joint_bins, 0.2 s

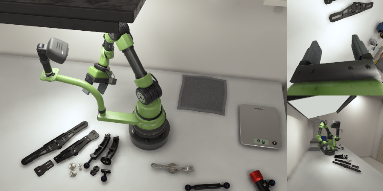R joints -48 36 123 41 53 -65, 84 253 151, -52 30 -80, -61 53 60, 75. Camera -800 -127 1240, 63 12 -77, 16 -99 -2

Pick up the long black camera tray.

128 133 121 132 137 150 195
